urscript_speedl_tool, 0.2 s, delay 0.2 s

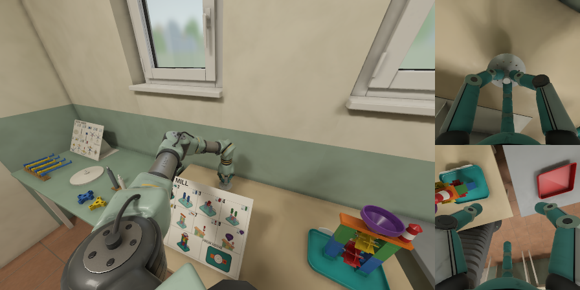R 652 332 93, -1 100 1, 32 1 -95, 102, tips 0 -56 147, 52 30 147, -52 30 147. L 44 611 628, 1 100 6, 89 -3 46, 11, tips 0 12 146, 13 -7 146, -12 -7 146. Base. Head 50 30. Camera 686, 0 50 87, 100 1 0

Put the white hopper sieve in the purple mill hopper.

speedl(in_tool([-0.004, -0.006, -0.003, 0.00, 0.01, 0.00]), a=5) # right
rq_move(71) # right
set_thumb([0.000, 0.000, 0.000]) # right
set_index([0.000, 0.000, 0.000]) # right
set_middle([0.000, 0.000, 0.000]) # right
speedl(in_tool([0.005, -0.003, 0.003, -0.02, 0.00, 0.00]), a=5) # left
rq_move(255) # left
set_thumb([0.000, 0.000, 0.000]) # left
set_index([0.000, 0.000, 0.000]) # left
set_middle([0.000, 0.000, 0.000]) # left
set_base([0.027, -0.077, -0.13])
set_head([0.00, 0.00])
